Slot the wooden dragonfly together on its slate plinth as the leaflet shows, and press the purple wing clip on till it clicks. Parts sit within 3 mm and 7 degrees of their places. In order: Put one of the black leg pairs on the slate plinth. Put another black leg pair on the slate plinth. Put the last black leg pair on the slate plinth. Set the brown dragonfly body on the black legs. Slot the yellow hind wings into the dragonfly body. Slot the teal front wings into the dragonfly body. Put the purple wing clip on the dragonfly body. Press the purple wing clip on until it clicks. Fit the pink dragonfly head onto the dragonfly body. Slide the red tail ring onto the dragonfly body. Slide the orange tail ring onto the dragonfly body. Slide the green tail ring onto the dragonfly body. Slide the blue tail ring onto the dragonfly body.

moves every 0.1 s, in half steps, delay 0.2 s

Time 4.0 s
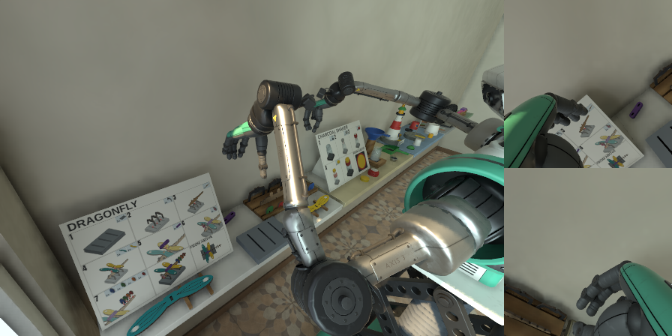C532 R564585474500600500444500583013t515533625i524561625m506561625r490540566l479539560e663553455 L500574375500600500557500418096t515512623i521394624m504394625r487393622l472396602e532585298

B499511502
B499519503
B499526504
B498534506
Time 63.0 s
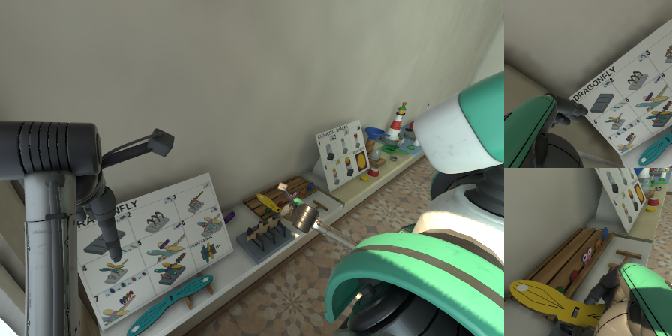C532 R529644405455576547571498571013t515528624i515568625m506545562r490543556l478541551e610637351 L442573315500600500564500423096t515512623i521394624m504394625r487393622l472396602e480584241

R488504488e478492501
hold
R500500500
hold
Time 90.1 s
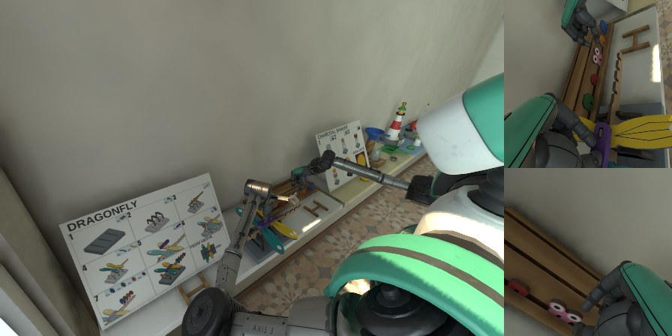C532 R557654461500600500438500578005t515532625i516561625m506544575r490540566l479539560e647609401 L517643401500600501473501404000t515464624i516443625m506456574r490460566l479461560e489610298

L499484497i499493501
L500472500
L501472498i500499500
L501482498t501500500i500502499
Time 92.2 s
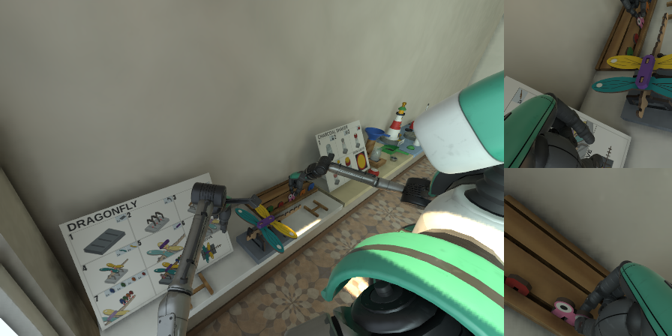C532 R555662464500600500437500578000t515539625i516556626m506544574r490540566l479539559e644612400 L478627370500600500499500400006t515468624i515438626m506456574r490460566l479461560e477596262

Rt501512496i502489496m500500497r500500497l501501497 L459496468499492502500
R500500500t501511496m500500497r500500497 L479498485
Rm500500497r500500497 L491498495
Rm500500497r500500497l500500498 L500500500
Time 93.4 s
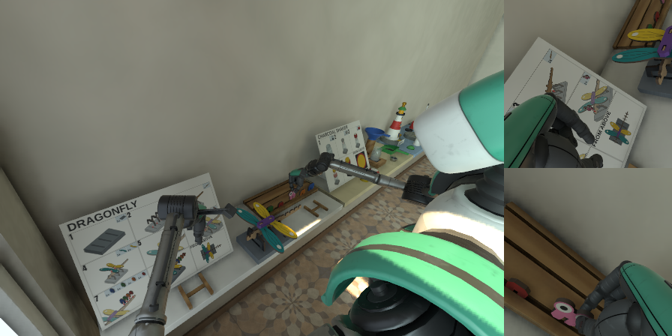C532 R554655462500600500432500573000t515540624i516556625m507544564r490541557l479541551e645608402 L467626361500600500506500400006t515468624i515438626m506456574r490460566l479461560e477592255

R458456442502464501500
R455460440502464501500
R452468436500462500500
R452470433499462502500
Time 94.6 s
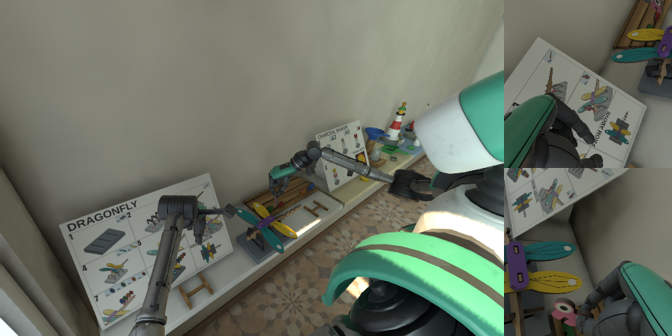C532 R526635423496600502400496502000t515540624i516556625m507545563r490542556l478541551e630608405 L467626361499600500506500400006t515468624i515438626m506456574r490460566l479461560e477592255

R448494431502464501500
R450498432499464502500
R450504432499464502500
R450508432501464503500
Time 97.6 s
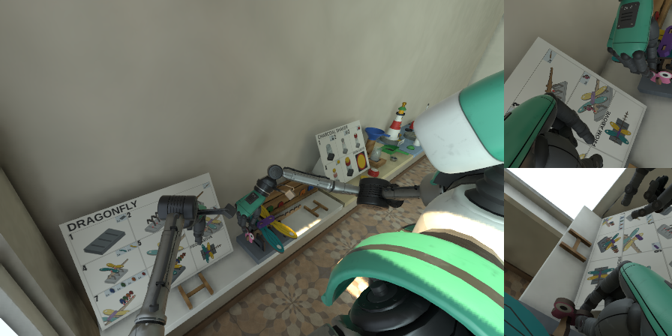C532 R501649391495600495420493441000t515540625i516556625m507545563r490543556l478542551e603611397 L467626361500600500506500400006t515468624i515438626m506456574r490460566l479461560e477592255

Rt500499500i500501500
Rt500499500i500501500
Rt500498500i500502500
Rt500498500i500502500
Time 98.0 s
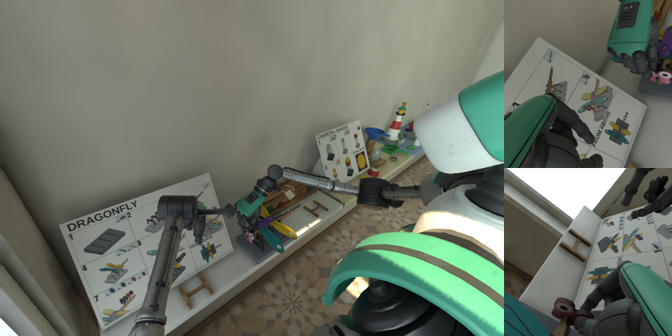C532 R501649391495600495420493441000t515539625i516557625m507545563r490543556l478542551e603611397 L467626361500600500506500400006t515468624i515438626m506456574r490460566l479461560e477592255

Rt500496500i499504500
Rt500495500m500500502r500499502l500499501
Ri500501500m500501504r500497503l501498505
Rt500498500m500500505r500498506l500499503
Ri500499500m500498508r500499504l501498506
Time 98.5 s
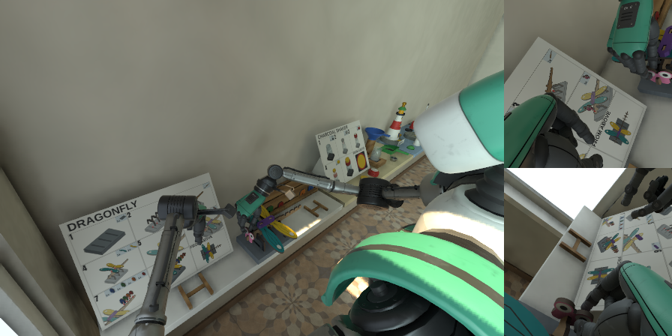C532 R501649391495600495420493441004t515534625i515561625m507545564r490542557l478542551e603611397 L467626361500600500506500400006t515468624i515438626m506456574r490460566l479461560e477592255

R500498500m500497505
R500494500m500499504r500500502
R500478500m499500502r500500502l500500502
R502466504500502500500i500501500r500500502
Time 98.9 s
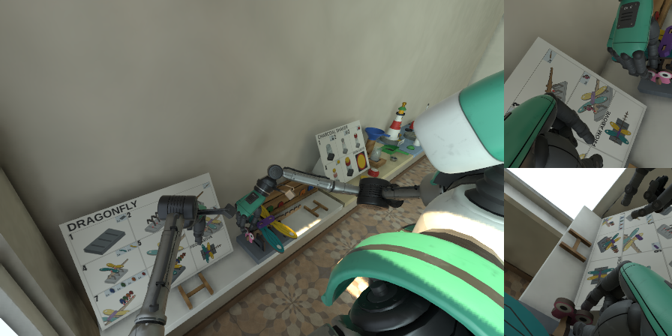C532 R501649391495600495420493441004t515533625i516561625m507543572r490540562l479539558e603611397 L467626361500600500506500400006t515468624i515438626m506456574r490460566l479461560e477592255

R509462512501510498500m500500502r500500502
R517468522499522497500r500500502e526492518
R528478535498530499500r500500502e541496520
R537488548501536498500
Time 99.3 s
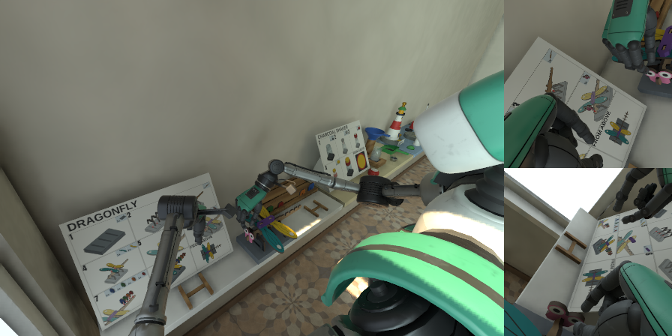C532 R502643393496600495417494445005t515533625i516561625m506543574r490540564l478539559e605609399 L467626361500600500506500400006t515468624i515438626m506456574r490460566l479461560e477592255

R538496553501538498500
R538500553501538498500
R538502553499536497500
R538504553499536497500
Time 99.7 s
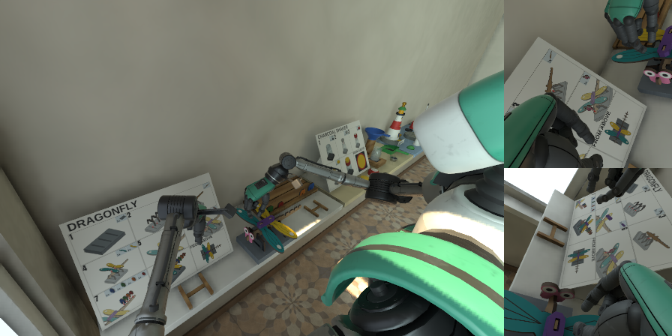C532 R509640403496600497405495468005t515533625i516562625m507543575r490540566l478539559e616610402 L467626361500600500506500400006t515468624i515438626m506456574r490460566l479461560e477592255

R538506553501538498500
R538508553501538498500
R538508553501538498500
R538510553501538498500
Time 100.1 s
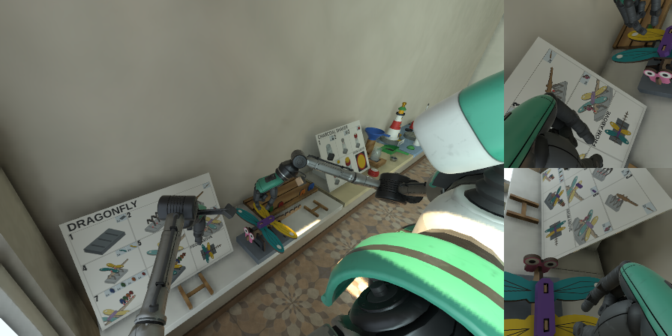C532 R517641415496600498400496495005t515533625i516562625m507543575r490540566l478539559e625610403 L467626361500600500506500400006t515468624i515438626m506456574r490460566l479461560e477592255

R536512552501538498500
R536514552501536498500
R537516551501536498500
R537516551499538497500
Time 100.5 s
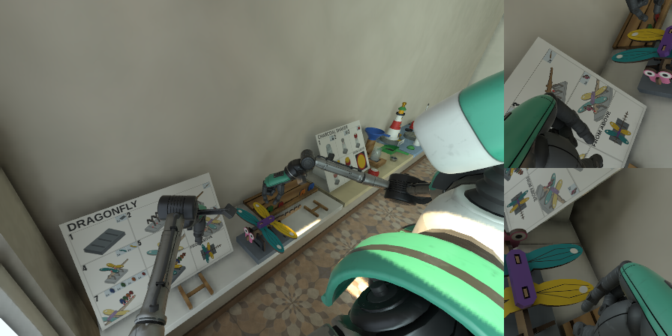C532 R525644426497600499403497523005t515533625i516562625m507543575r490540566l478539559e632610403 L467626361500600500506500400006t515468624i515438626m506456574r490460566l479461560e477592255

R536516552499538497500
R536520552501538498500
R534522551501538498500
R534526548502538497500
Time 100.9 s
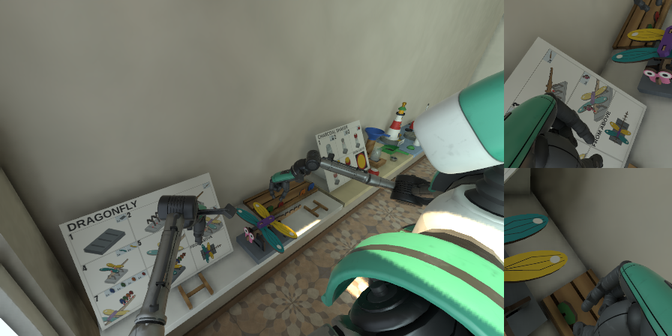C532 R533647437498600499412499548005t515533625i516562625m507543575r490540566l478539559e637611402 L467626361500600500506500400006t515468624i515438626m506456574r490460566l479461560e477592255

R531530545502536497500
R528532538501534498500
R519530526501526498500
R510524515501518498500
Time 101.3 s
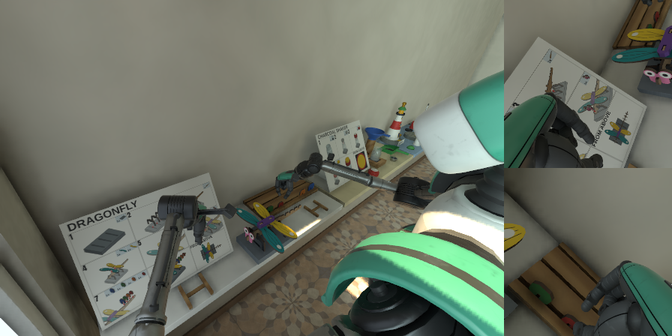C532 R540653447499600500429500570005t515533625i516562625m507543575r490540566l478539559e638613400 L467626361500600500506500400006t515468624i515438626m506456574r490460566l479461560e477592255

R502514504
hold
hold
hold
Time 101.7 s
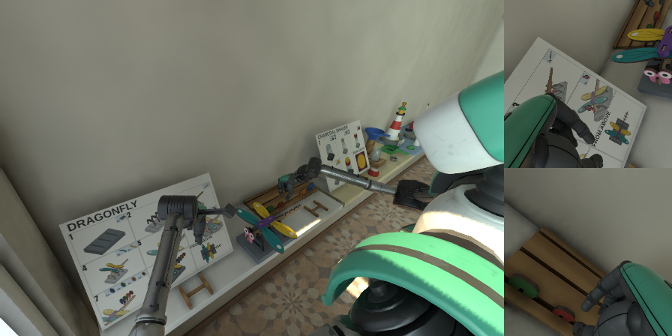C532 R542658450500600500437500578005t515533625i516562625m507543575r490540566l478539559e637614400 L467626361500600500506500400006t515468624i515438626m506456574r490460566l479461560e477592255

R497512505500502500500
R492524509
R491528506
R495528504t500504500i500497500
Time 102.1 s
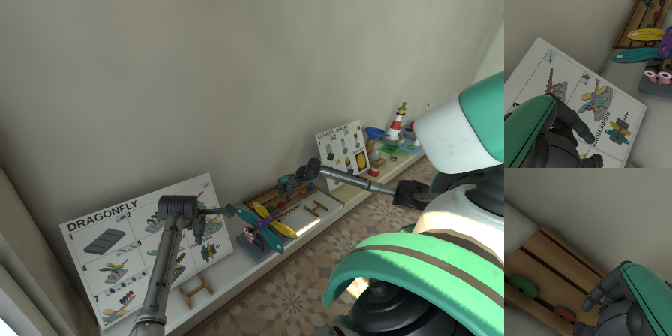C532 R541660451500600500438500578005t515533625i516562625m507543575r490540566l478539559e636614399 L467626361499600500506500400006t515468624i515438626m506456574r490460566l479461560e477592255

R500524500t500506500i500495500
R501518498t500506500
R500510500t500506500i501495500
R500504500t500505500i501495500
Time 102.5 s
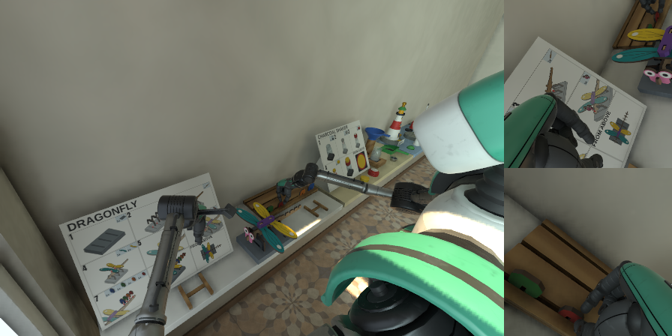C532 R541665451500600500437500578000t515537625i516558626m507543575r490540566l478539559e635616398 L467626361500600500506500400006t515468624i515438626m506456574r490460566l479461560e477592255

Rt500502499i500497499
Rt501506497i501493497m500500498r500500499l501500499
R500498500t501511495i501490495m500500497r500500497l501500497
R500484500t502512496i502489496m500500497
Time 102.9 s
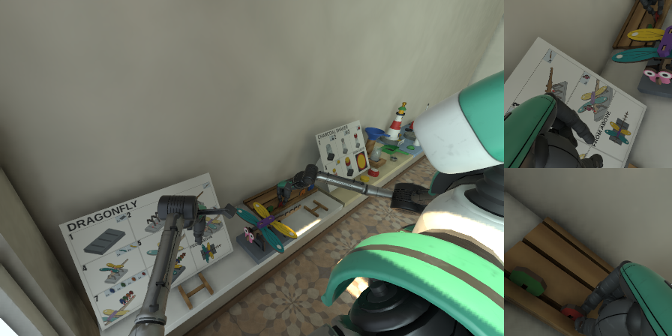C532 R541666451500600500437500578000t515539625i516556626m507543574r490540566l478539559e635616398 L467626361500600500506500400006t515468624i515438626m506456574r490460566l479461560e477592255

R500470500502496501500m500500497r500500497
R501468498502484501500t501511496m500500497r500500497l501501498e515480514
R502472497499472502500m500500497l501501498e518478516
R503472495499464502500m500500497r500500497l500501498
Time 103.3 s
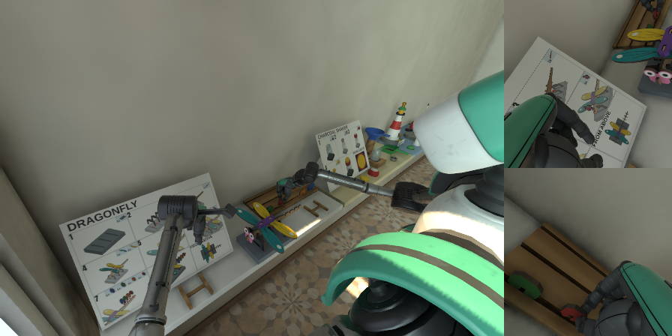C532 R541661451500600501434499575000t515540624i516556625m507543570r490540562l479539556e636614399 L467626361500600500506500400006t515468624i515438626m506456574r490460566l479461560e477592255

R506472494499462502500
R506470490499462502500m500500497r500501497l500500498
R508472486499460502500
R509474485499460502500m500500497r500501498l500501498
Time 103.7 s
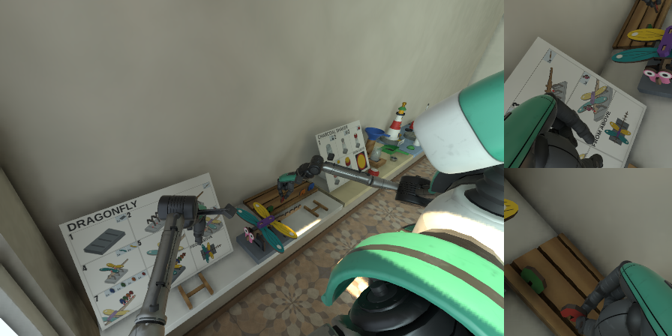C532 R541656450499600500416499555000t515540624i516556625m507543567r490540559l479540554e640610402 L467626361500600500506500400006t515468624i515438626m506456574r490460566l479461560e477592255

R509476485499460502500
R509478482499460502500
R510480480500462500500t502510497m500501498r499501499l500501499
R511480478498462499500
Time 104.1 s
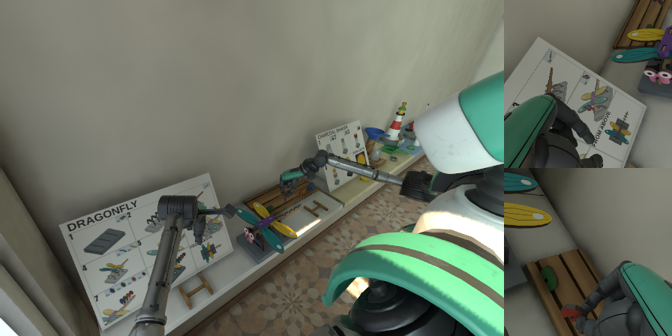C532 R543650446497600500404498528000t515540624i516556625m507544564r490541557l478541552e643606404 L467626361500600500506500400006t515468624i515438626m506456574r490460566l479461560e477592255

R511480478497460501500
R512482479499460502500t502511496r500502499
R513484478499460502500
R514486476499460502500
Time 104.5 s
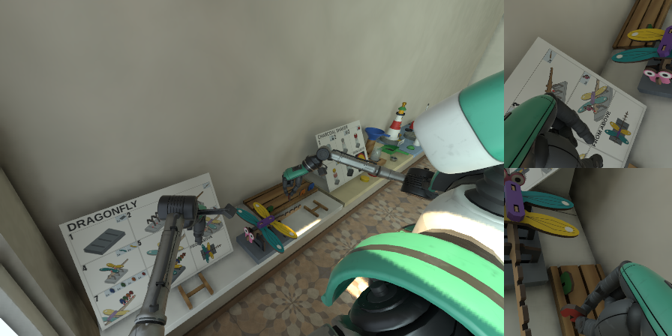C532 R545647442497600499400497500000t515540624i516556625m507545563r490542556l478542551e644604405 L467626361500600500506500400006t515468624i515438626m506456574r490460566l479461560e477592255

R513488475499460502500
R513490475498460499500
R513492475498462499500
R513494475499462502500
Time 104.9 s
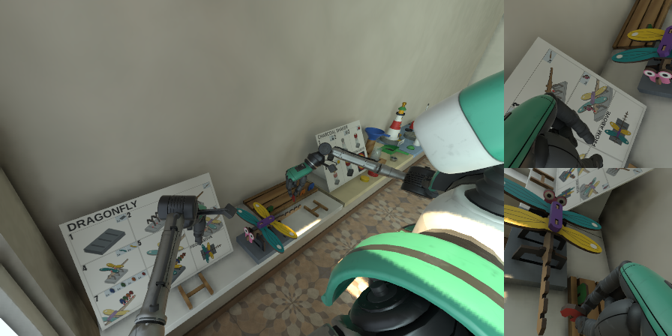C532 R548644436497600498404496471000t515540624i516556625m507545563r490543556l478542551e644604406 L467626361500600500506500400006t515468624i515438626m506456574r490460566l479461560e477592255

R513496475499464502500
R510500480500470500500
R507506488500480500500
R503506495498490499500
